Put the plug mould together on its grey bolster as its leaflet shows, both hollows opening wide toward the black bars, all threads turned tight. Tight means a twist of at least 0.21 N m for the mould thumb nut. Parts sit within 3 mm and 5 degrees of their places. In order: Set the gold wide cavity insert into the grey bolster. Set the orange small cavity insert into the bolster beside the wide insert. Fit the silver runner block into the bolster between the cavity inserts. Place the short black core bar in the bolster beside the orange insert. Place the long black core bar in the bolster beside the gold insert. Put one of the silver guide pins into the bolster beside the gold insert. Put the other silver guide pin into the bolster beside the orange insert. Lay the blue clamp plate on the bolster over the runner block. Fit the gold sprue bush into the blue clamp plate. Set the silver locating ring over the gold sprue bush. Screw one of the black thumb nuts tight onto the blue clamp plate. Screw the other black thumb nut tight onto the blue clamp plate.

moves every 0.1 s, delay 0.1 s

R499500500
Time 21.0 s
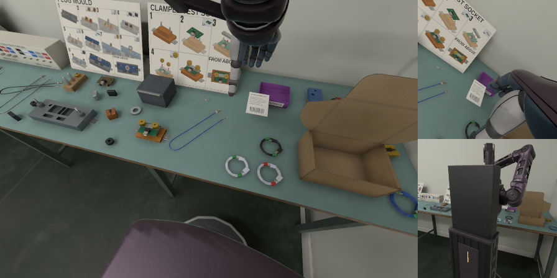C556 R517546318500600500540500592081t513490603i518589604m503590605r489590602l476588586e561484258

hold
Ri501500500r500491501l500498501
Rm501500500r500464495l502480506
Ri502500500m502500500r502447472l505455497
Rr502458456l506449473
Rr502482464l503469461
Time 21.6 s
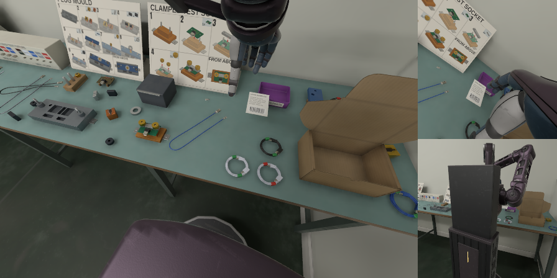C556 R517546318500600500540500592081t513490603i519589604m505590605r490542585l480552589e561484258

Rl502491469
Rl500500489
Rt500501500i500499500m500499500r500500496l500501496
R504499500t500512501i500485501m500488500
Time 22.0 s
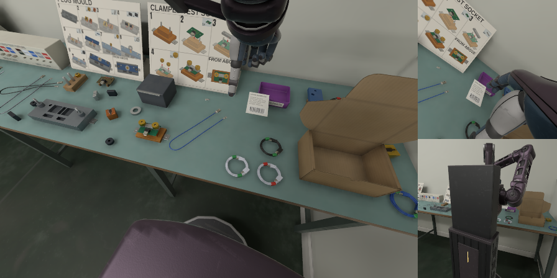C556 R517546318500600500540500592081t513489603i520589604m505590605r491533559l482532552e561484258

R512499499500499500500t500512501
R526498498500498500500t500512501i500489500m500488500
R540496498500496500500t500506500m500495500
R550495497500496500500t500502500i500499500m500499500
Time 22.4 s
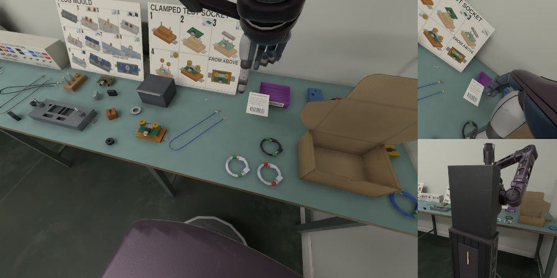C556 R524545318500600500538500593059t513503605i520574605m505576605r491534556l482533551e571486255

R555495497500495500500t500511500i500495500m500495500r500500499l501500499e545515475
R556495497500495499500t500502500i500499500m500499500e542517473
R556495497500495499500t500509499i500496500m500495499e540520472
R555495497500495499500t500496500i500503500m500501500
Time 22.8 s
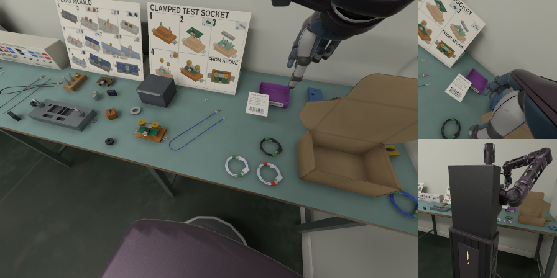C556 R547543316500600500531500595050t513509605i520571605m505573605r492533555l482533550e589493244

R555495497500495500500m500501500
R556495497500496500500i500503500r500500501
R557495497500496499500e525524477
R556495498500495499500e520522479
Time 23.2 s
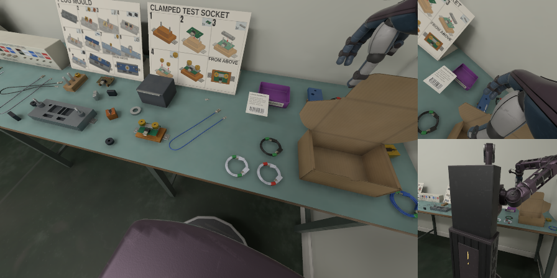C556 R570541315499600500525500597055t513506605i520573605m505573605r492533555l482533550e602504234

R556496498500495499500e517522482
R556498497500495499500e515522485
R556499497500495499500e512519488
R556500497500495499500
